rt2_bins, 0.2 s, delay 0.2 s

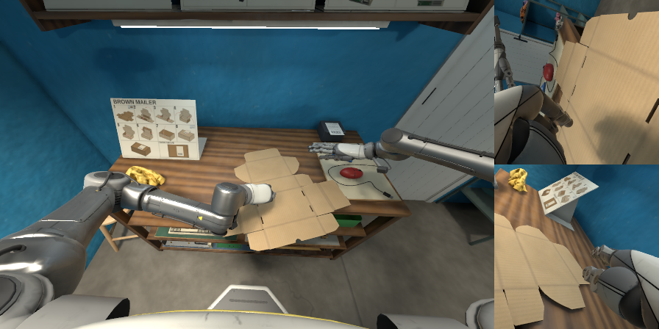R 634 -333 922, 13 23 -97, 48 84 26, 40, tips 30 105 101, 29 155 104, 5 166 110, -19 157 105. L 492 -30 883, 57 4 -82, -14 99 -5, 74, tips 9 10 133, 16 -112 134, 7 -47 80, -11 -43 71. Base. Head 3 47. Camera 135 2 1459, 67 3 -74, 5 -100 0

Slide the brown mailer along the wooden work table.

0 128 128 128 128 128 128 159 128 128 128 128 128 128 128 128 128 128 128 128 136 101 119 127 127 142 74 128 128 128 128 128 128 128 128 128 128 128 128 128 128 128 128 128
